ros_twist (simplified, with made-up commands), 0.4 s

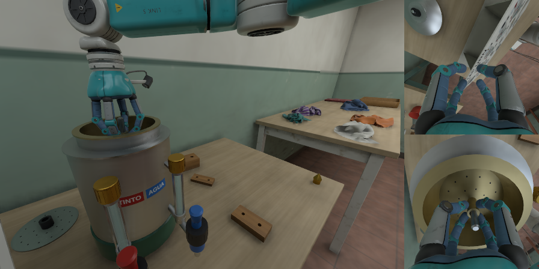R 519 -55 277, -5 -1 -100, -94 34 4, 23, tips 0 -16 123, 19 0 123, 0 20 124, -16 0 122. L 354 351 332, 0 -1 -100, -10 -99 1, 30, tips 0 22 123, 22 0 123, 0 -22 123, -22 0 123. Base. Camera 156 -47 393, 80 -48 -35, -51 -86 0

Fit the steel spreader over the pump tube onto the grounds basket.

right_twist: {linear: {x: 0.000, y: 0.000, z: 0.000}, angular: {x: 0.00, y: 0.00, z: 0.00}}
right_gripper: {position: 0.033}
right_thumb: {thumb_x: 0.000, thumb_y: -0.010, thumb_z: 0.002}
right_index: {index_x: 0.001, index_y: 0.000, index_z: 0.002}
right_middle: {middle_x: 0.000, middle_y: 0.000, middle_z: 0.000}
right_ring: {ring_x: -0.009, ring_y: 0.000, ring_z: 0.002}
left_twist: {linear: {x: 0.000, y: 0.000, z: 0.000}, angular: {x: 0.00, y: 0.00, z: 0.00}}
left_gripper: {position: 0.030}
left_thumb: {thumb_x: 0.000, thumb_y: 0.000, thumb_z: 0.000}
left_index: {index_x: 0.000, index_y: 0.000, index_z: 0.000}
left_middle: {middle_x: 0.000, middle_y: 0.000, middle_z: 0.000}
left_ring: {ring_x: 0.000, ring_y: 0.000, ring_z: 0.000}
cmd_vel: {linear: {x: 0.000, y: 0.000}, angular: {z: 0.000}}
